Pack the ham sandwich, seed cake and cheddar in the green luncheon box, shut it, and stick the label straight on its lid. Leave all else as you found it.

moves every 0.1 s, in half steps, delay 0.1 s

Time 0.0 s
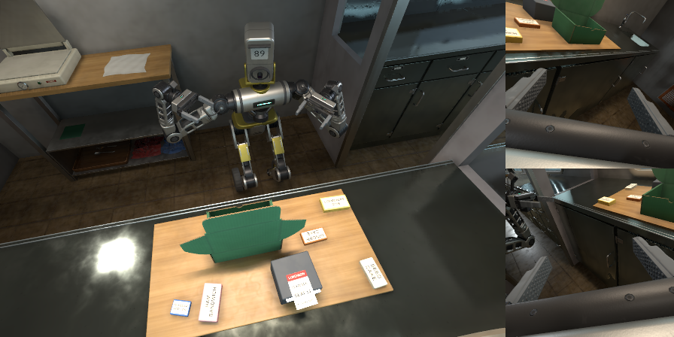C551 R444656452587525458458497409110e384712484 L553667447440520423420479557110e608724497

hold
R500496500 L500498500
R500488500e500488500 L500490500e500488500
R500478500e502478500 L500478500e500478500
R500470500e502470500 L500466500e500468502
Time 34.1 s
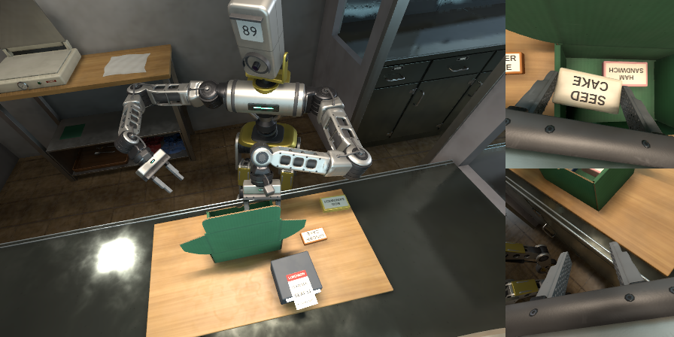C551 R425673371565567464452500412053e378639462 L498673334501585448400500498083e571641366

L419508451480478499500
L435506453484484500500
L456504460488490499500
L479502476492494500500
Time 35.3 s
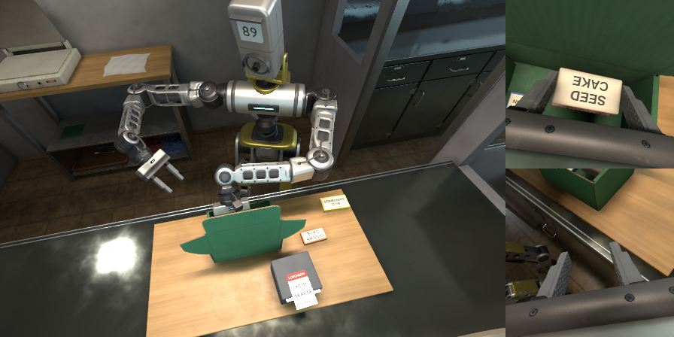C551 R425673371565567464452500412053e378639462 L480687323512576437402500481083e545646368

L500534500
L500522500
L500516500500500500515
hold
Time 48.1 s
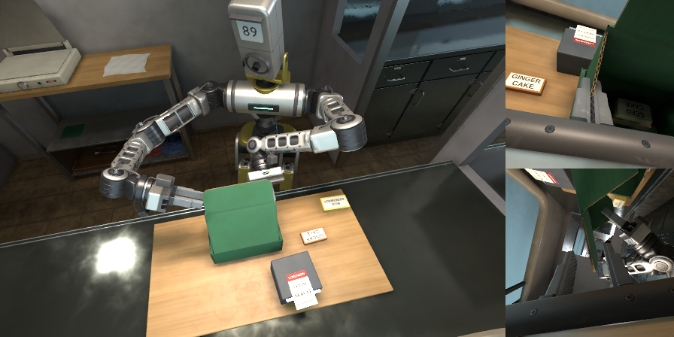C551 R462637333592539498483546587030e403639401 L509666340520542411403497477002e561613370

R532514498
R519508499
hold
R502500500
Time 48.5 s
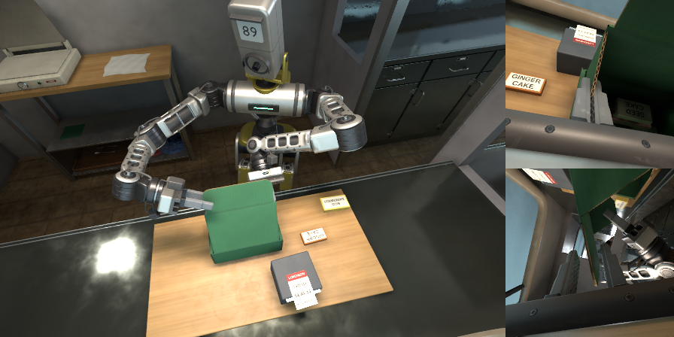C551 R467639332592539498483545587030e404641401 L509666340520542411403497477002e561613369

R500500500500500500470
hold
hold
hold
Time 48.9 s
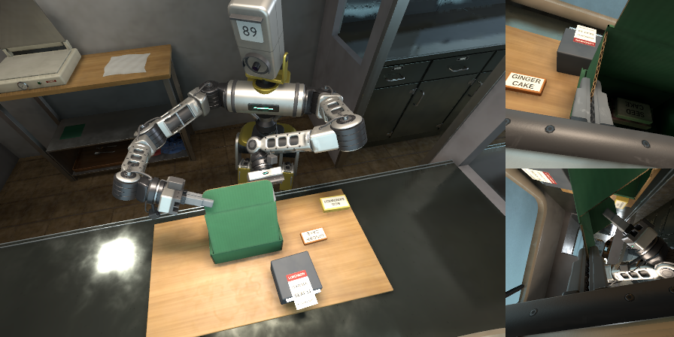C551 R467640332592539498483545587002e404641401 L509666340520542411403497477002e561613369

hold
hold
L500500500500500500500
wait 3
L500500500500500500522
hold
hold
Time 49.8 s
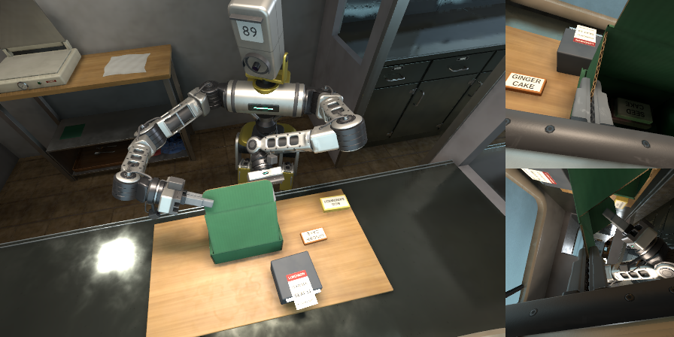C551 R467639332592539498483545587002e404641401 L509666340520542411403498477017e561613370

hold
L499498506
L493488527503500503500e487472511
L491476545503502503500e475442525
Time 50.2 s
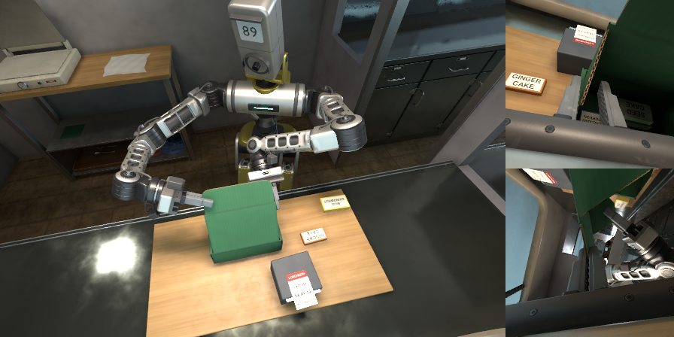C551 R467639332592539498483545587002e404641401 L509666340520542411403498477024e561613369

L490458549504510501500e491424537
L492444539506520500503e520420544
L496434526506528500500e554436540
L496432516506534500506e579458532
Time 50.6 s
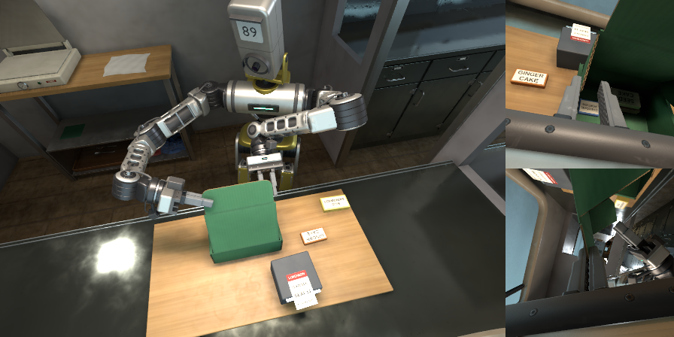C551 R467639332592539498483546587002e404641401 L507657350512545411401497485027e560598377

L498432510509536498500
R501502502498500500500 L497432503507534498508
R500504506490500500500 L496432499507534498500
R500506508482498498500 L498432493507534498509
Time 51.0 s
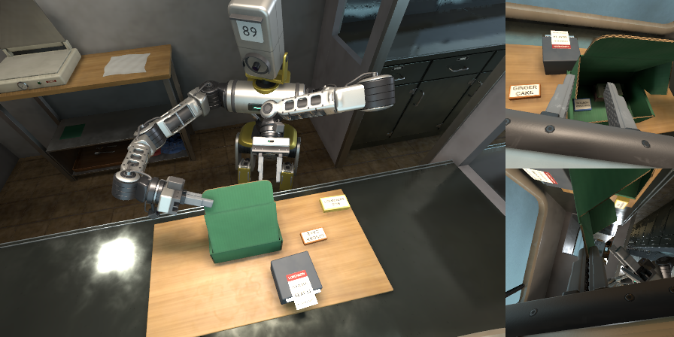C551 R467639333592538497484547587002e403642402 L506640352487550415401499514041e583592385

R499510512472498495500 L498434485505534497500e574510527
R498512516467500494500 L496436476503534497512e560514523
R498514516465500493500 L494438467503536497500e550522515
R499514514465500493500 L495446455501536496515
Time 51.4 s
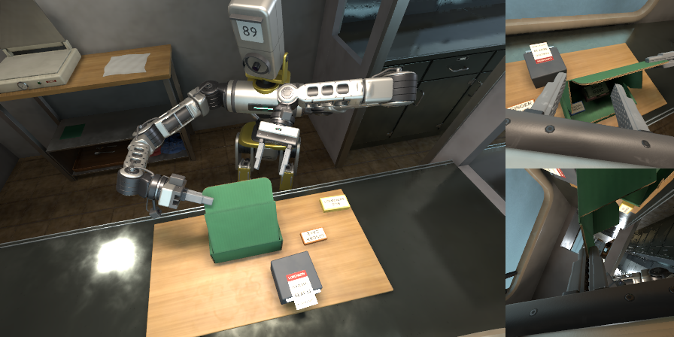C551 R466641335594534490485562577002e399646406 L505627349469554421407500536062e594594389

R499514512463500493500 L491458436499536498500
R499514512463500493500 L489472421498534500516
R497516512463500493500 L485496412498532500500
R498516510463500493500 L481520411496530499514
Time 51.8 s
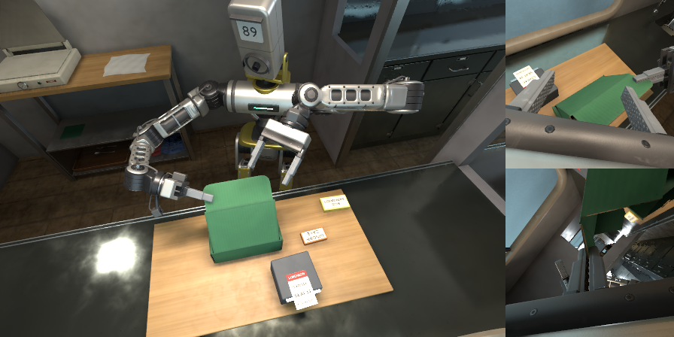C551 R466644338595525482489581557002e394653414 L504618336450555433420501560093e600601388

R498516510465498493500 L478542416496530501500e486542466
R498518508465498493500 L477560426498528501503
R498518508463500493500 L476576440500526500500
R498518508465500493500 L475586452500528498500
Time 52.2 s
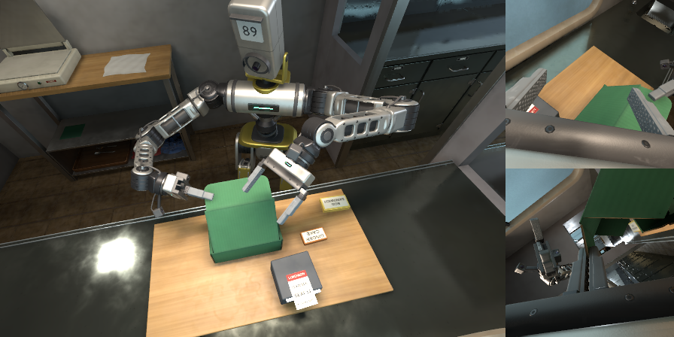C551 R465647341596513476494595530002e392662421 L499628316435553446437501578110e596614378

R499518506465500493500 L473590467500530498500
R499518504465498493500 L474594479503530497500
R500518502465498493500 L476592490503530497500
R500518502465498493500 L480584497503526497500
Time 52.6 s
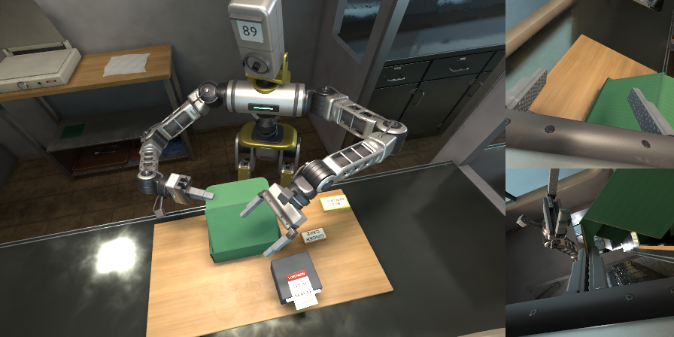C551 R465650343596503474499600506002e393668424 L493645310427555461453500588110e592625373

R500516500465500493500 L487568501501516496500
R500516498465500493500 L494550500500508498500
R501514496465500493500 L498540500
R501512494465500493500 L500534500
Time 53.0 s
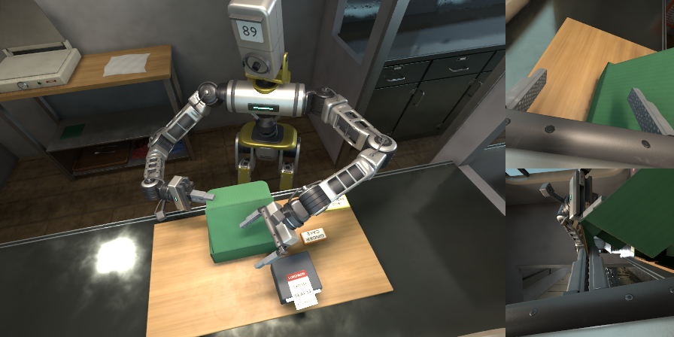C551 R465653343596491475504598479002e397676425 L490661309423557472466500594110e589635370

R502512492465500493500 L500522500
R503512495467500494514
R503510495473500493500
R503506497481500495508
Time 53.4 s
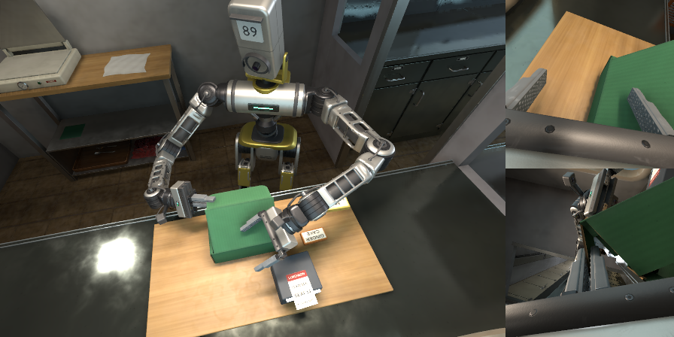C551 R465655342596479480509587452017e404683423 L490665309423557472466500594110e589637370

R500502498
R493498502
R477496511 L500500500
R458496518500500500504
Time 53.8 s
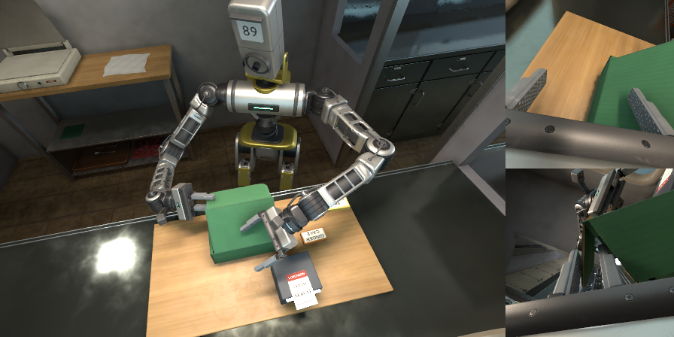C551 R464655343595476481511584447025e404684424 L490665309423557472466500594110e589637370

R445494521 L500504500
R446488526500496502512 L500508500
R469476533498488508500 L500512500
R492462539497478514513 L500516500
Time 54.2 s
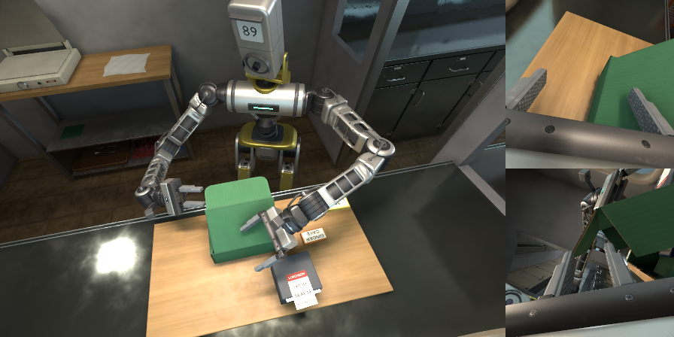C551 R453653348596477483510584447041e399680428 L490666309423557472466499594110e589637370

R502454540498472518500 L500518500
R502452540498472518513 L500522500
R504452542498474516500 L500520500
R502458540498476516500 L500520500
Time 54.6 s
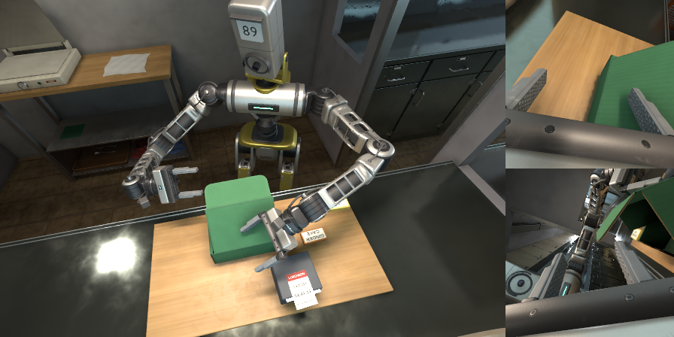C551 R454643358599490503510584447067e395672423 L490667309422556472465498594110e589639370

R500476523498484510500
L500516500
R500500498
hold
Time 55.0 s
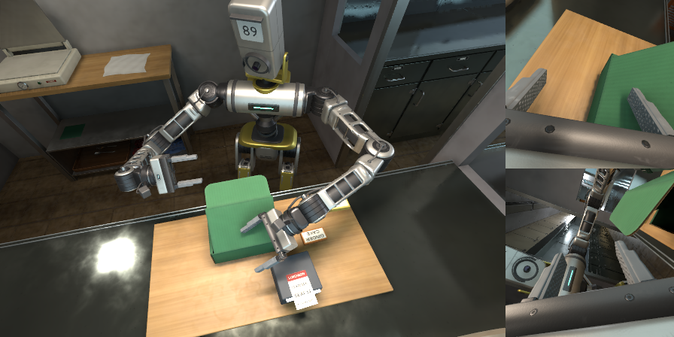C551 R454638362599496512510584447067e395669421 L490668309422556472465498594110e589639370

hold
hold
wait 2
R500486510501492504509
R504472524500482510522
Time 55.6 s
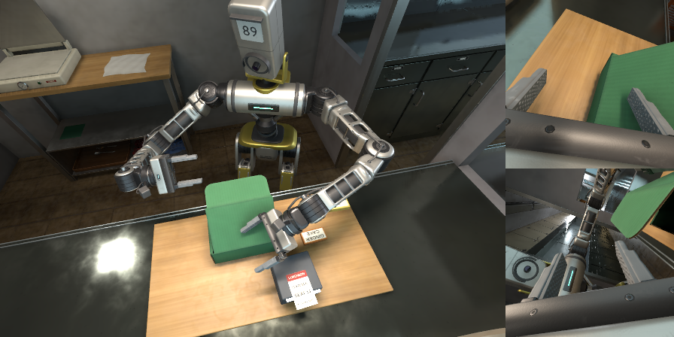C551 R454637363599497515511584447075e395668420 L490668309422556472465498594110e589639370

R521470532498476516500
R539476533498472518511
R562490526497468520500
R580502520497468520510
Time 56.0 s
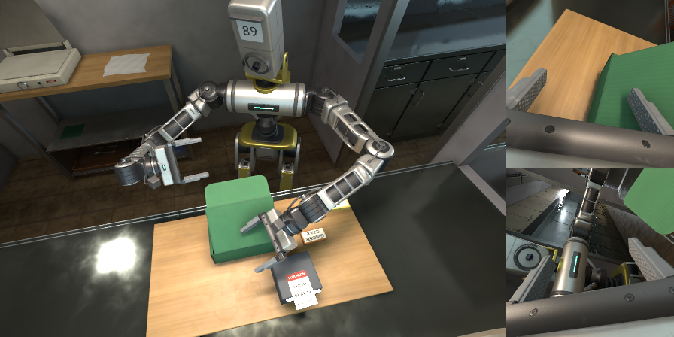C551 R462632370593510535511585448100e399663412 L490668309422556472465498594110e589639370

R584508517498470518500
R579514514496474516500
R565524510491484510500
R549534510485492502500
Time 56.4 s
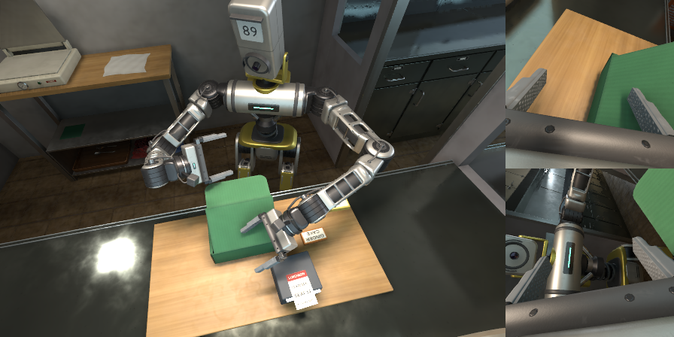C551 R478635373584521551511584447110e407660403 L490668309422556472465498594110e589639370

R522544510478496499500
R502548509470496497500
R495550505466496496500
R493552502464496495500
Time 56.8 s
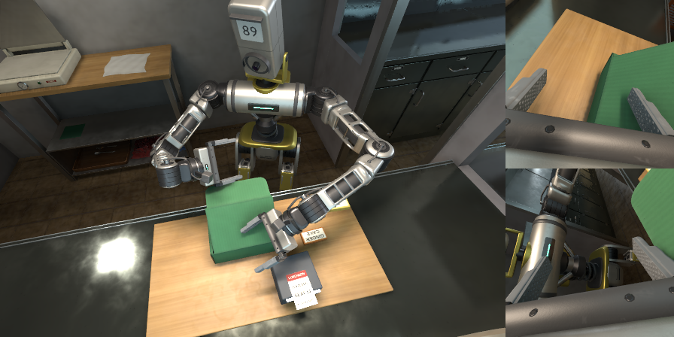C551 R482645376582531548514570431109e408665404 L490668309422556472465499594110e589639370

R492554498464498497500
R491552494464498497500
R493550488462498497500
R494548482461498499500
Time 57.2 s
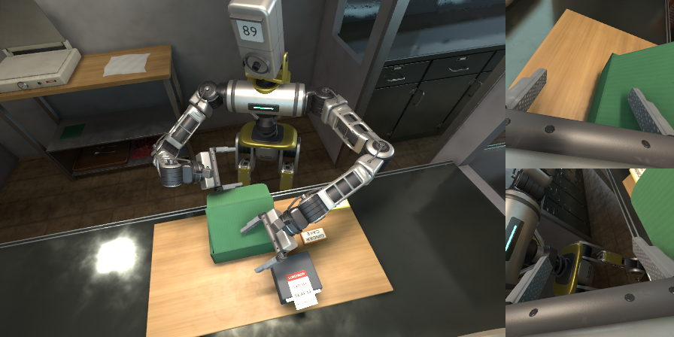C551 R481655376582540541518551416109e407669407 L490668309422556472465499594110e589639370

R496544476463498499500
R497542472463498499500
R498540467463500499500 L500514502
R499536463466500498500 L500516502
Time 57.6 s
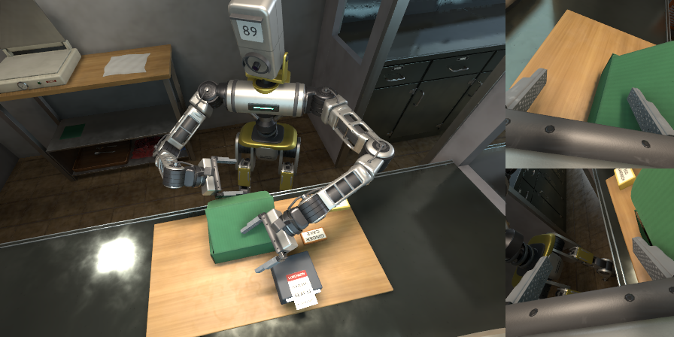C551 R481666371582550529520523405109e406673410 L491668309422556472465499594110e589639370

R498528467471500499500 L499518504
R499520473478500499500 L499520504
R498510483
R498502491496502499500
